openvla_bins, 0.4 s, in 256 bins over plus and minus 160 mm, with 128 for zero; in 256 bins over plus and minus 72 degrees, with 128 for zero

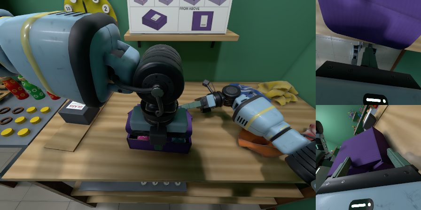R 107 11 533, -97 24 5, 5 3 100, 106. L 2 106 325, -1 73 68, 100 4 -4, 0. Base. Head 0 43. Camera 1249, 0 -73 -68

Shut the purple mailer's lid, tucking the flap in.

128 127 128 128 129 129 244 125 132 182 134 130 129 10 128 128 128 128 128
